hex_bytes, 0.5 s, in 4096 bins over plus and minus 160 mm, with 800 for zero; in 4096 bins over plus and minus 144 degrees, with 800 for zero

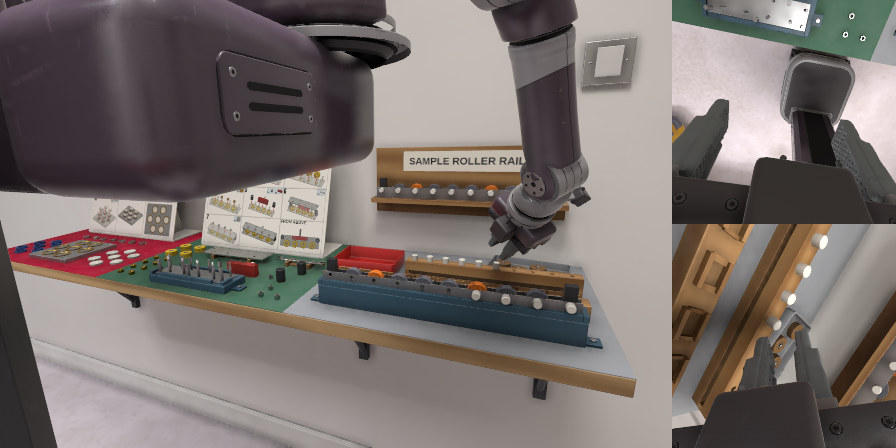R 306 221 680, 5 69 72, -41 -65 65, 22. L -305 15 715, 0 100 0, 91 0 -41, 94. Base. Camera 326, -1 24 97, 100 4 0

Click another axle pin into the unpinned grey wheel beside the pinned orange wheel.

7728579CC79A7F54F2C568018047FF800800800000800800800
